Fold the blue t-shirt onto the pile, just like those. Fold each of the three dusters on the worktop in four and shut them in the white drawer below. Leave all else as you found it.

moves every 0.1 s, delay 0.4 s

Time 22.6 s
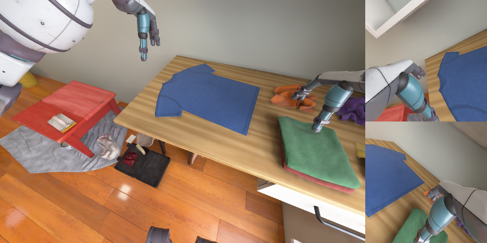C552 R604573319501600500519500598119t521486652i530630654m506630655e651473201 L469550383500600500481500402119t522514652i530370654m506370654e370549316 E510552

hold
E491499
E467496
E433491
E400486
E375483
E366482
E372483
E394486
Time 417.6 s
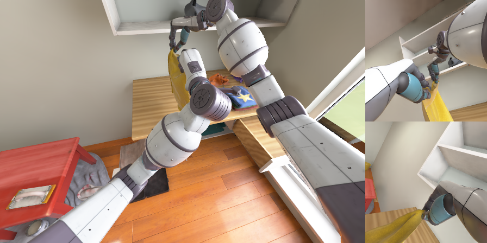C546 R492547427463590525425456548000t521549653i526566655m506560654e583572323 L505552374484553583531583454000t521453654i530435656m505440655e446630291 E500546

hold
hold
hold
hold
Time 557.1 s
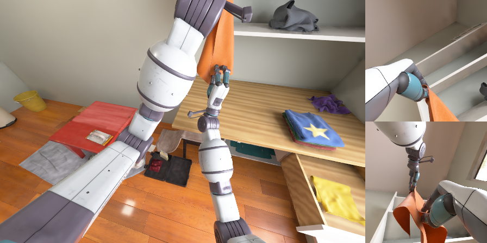C546 R539557384509449586525418449000t522544654i530563655m506565655e545652250 L535492391534526590491597476000t524450654i525432655m506444652e454599317 E500546

Rt502516495i499488496m501496498
Rt503527490i499480492m501491496
Rt504532486i498477490m501490495
Re505500501
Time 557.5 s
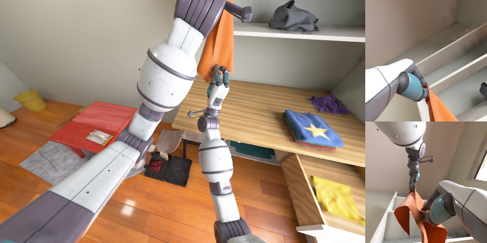C546 R539557384509449586525418449000t521547654i530564655m506561655e545652250 L535492391534526590491597476000t524450654i525432655m506444652e454599317 E500546

Re508500501
R500500500e510500501
R499500500i497480491e509500502
Re510500502
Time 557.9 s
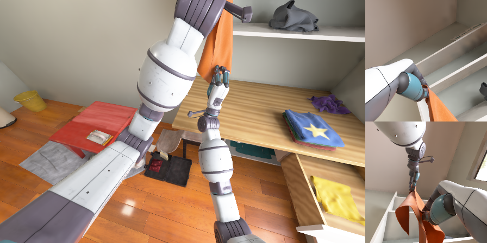C546 R539557384509449586525418449000t520547654i529562655m506560654e545652250 L535492391534526590491597476000t524450654i525432655m506444652e454599317 E500546

R499501500e510500502
Re510499502
R499500500e510499502
Re510499502
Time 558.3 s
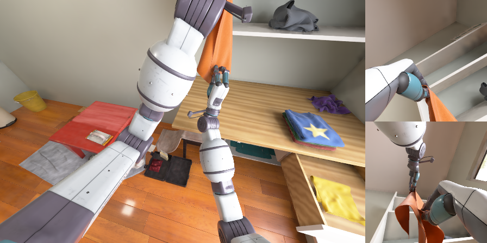C546 R539557384509449586525418449000t521548654i531561654m506559654e549652250 L535492391534526590491597476000t524450654i525432655m506444652e454599317 E500546

Re510500502
R499500500e510499502
Re510499502
Re510499502
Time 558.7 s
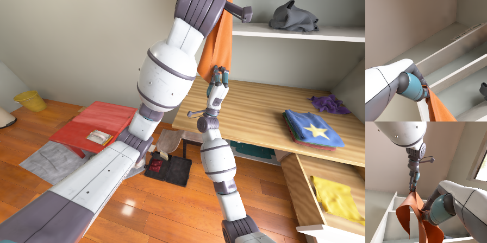C546 R539557384509449586525418449000t521548654i531561654m506559654e553652251 L535492391534526590491597476000t524450654i525432655m506444652e454599317 E500546

R500501500e510499502
Re507499501
hold
R499501500
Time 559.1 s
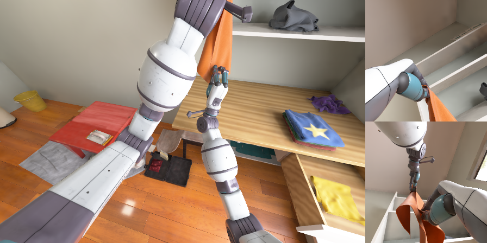C546 R538557384509449586525418449000t521548654i531561654m506559654e557651252 L535492391534526590491597476000t524450654i525432655m506444652e454599317 E500546

hold
hold
hold
hold
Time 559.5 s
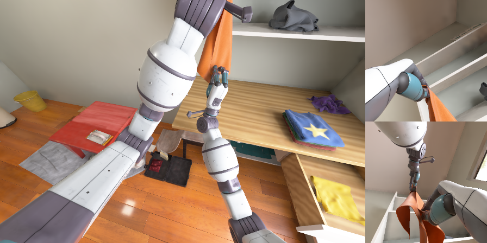C546 R538557384509449586525418449000t521548654i531561654m506559654e560651252 L535492391534526590491597476000t524450654i525432655m506444652e454599317 E500546

hold
R496500494497500501500e504502494 L500503508499502501500e483491506
R493500488495500501500e506504488 L499506516497504503500e467481511
R490500487493500501500e501505485 L497508520496505504500e459476513
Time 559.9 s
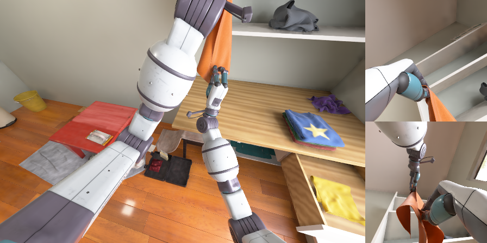C546 R538557384509449586525418449000t521548654i531561654m506559654e560651252 L535492391534526590491597476000t524450654i525432655m506444652e454599317 E500546

R489499489493501500500e495505485 L497509518496505503500e466480509
R490499490493501500500e490505486 L497510518496506504500e473485506
R491499491492501501500e488505486 L497510517496506504500e477487504
R490499492492500501500e485504486 L497512517495506505500e477486504
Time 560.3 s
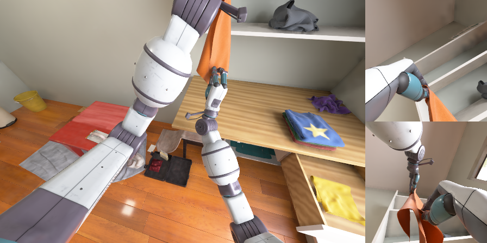C546 R536557382509453588526416453000t521548654i531561654m506559654e561652250 L535494395536529589488596474000t524450654i525432655m506444652e447596319 E500546

R489498492491500500500e481504485 L497513517495507505500
R489497493491501500500e476503485 L496513517495507505500
R489498493491501501500e473503486 L495514517495507505500
R489497494491501501500e473502487 L495514516495507505500
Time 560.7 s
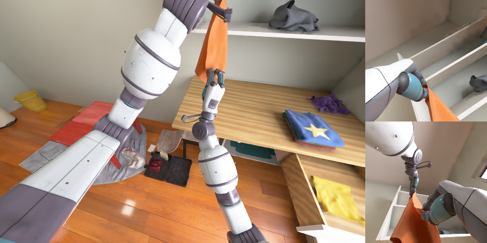C546 R532557378511464593526411462000t521548654i531561654m506559654e557654244 L534498403541536584480593470000t524450654i525432655m506444652e436589322 E500546

R490498494490501500500e471501487 L495516516494508505500
R489497495490500501500e465499487 L495515515494508505500
R489497496490500501500e459497487 L494515515494508505500
R488496497489501501500e452494487 L494516515494508506500
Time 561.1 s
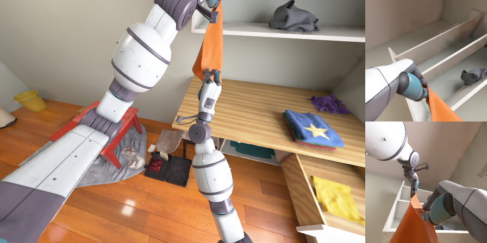C546 R528557375512476596526407474000t521548654i531561655m506559654e548655238 L533504410545545577470589466000t524449654i525432655m506444652e427583323 E500546

R489496497489501500500e447490487 L494517515494508506500
R489496497489501500500e444487487 L494516514494508506500
R490497498490501501500e451486490 L494517514494508505500
R489496498490501501500e472490499 L495517514494508505500
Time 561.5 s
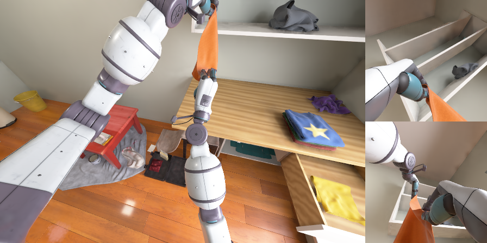C546 R523556374513490599527405487000t521548653i531561655m506560654e533655233 L531511416549555568460583462000t524450654i524432656m506444652e417576324 E500546

R489496499489501501500e499498509 L495518514494507506500
R489496500489501500500e517503518 L495518513494507506500
R490496501489500500500e524504524 L496517512494508506500
R489496501489500500500e523502527 L495518512494508506500
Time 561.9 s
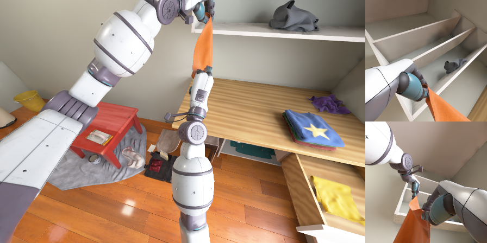C546 R519555373514505599528404501000t521548653i531562655m506560654e512650229 L529519421551564558449576460000t524450654i524432656m506445652e411567325 E500546

R489496501489501501500e519499528 L494517512494507505500
R490495501489501501500e516497529 L494517511494507505500
R490495501490500500500e512495530 L495518511494507506500
R491495501490500500500e505494528 L495517510495507506500
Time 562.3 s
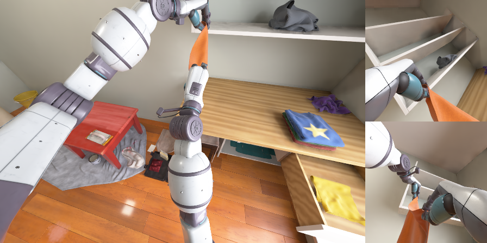C546 R514554373515520597529405515000t521549653i531562655m506560654e515650235 L527527426550573547439568460000t524450654i524432656m506445652e409560326 E500546

R491495502490501501500e498491526 L495517510495507505500
R491495502490501501500e494489524 L495515508495507505500
R491495502491501501500e493489523 L495516508495506505500
R492495503491500500500e493489523 L495516508495506505500
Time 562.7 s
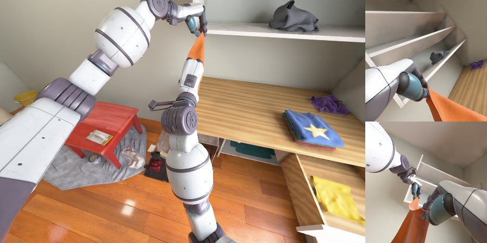C546 R510553373516534593529409528000t521549653i531562655m506560654e522649246 L524534431548580536430560462000t524450654i524432656m506445652e413558327 E500546

R492495503491500500500e494488523 L496515508495505505500
R493496503492501501500e495488522 L496514507496505504500
R493496503492501501500e495488521 L496514506496505504500
R493496503492500500500e496488521 L495513506496505504500
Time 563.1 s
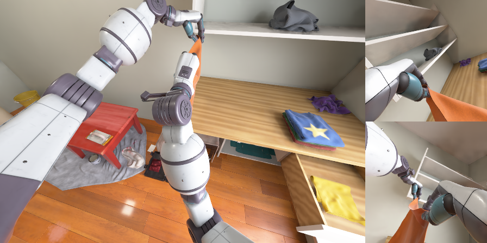C546 R507552374517546587531414539000t521549653i531562655m506560654e521645256 L522541434546585526422552465000t524450654i524432656m506445652e418556329 E500546

R494496503493500500500e497489519 L497510505497504504500
R497498501e498493512 L498508502498502503500
hold
hold
